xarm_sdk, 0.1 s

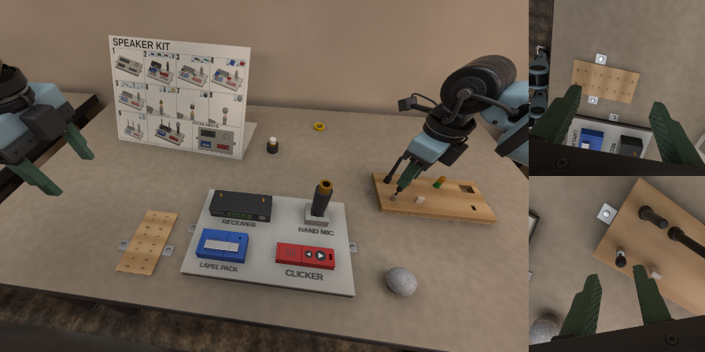R 569 -260 111, 0 0 -100, 71 -70 0, 33. L 415 359 212, 0 0 -100, 100 0 0, 69. Base. Camera 208 10 481, 66 9 -75, 13 -99 0
right.set_servo_cartesian([569.4, -259.9, 110.8, -179.9, 0.0, 45.6])
right.set_gripper_position(256)
left.set_servo_cartesian([414.8, 359.5, 211.9, 180.0, -0.1, 90.2])
left.set_gripper_position(535)
base.move(0.0, 0.0, 0.0)

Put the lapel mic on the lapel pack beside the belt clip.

right.set_servo_cartesian([574.8, -262.1, 110.0, -180.1, -0.1, 45.3])
left.set_servo_cartesian([414.6, 359.7, 211.9, 180.0, -0.1, 90.2])
base.move(0.1, -0.1, 0.0)
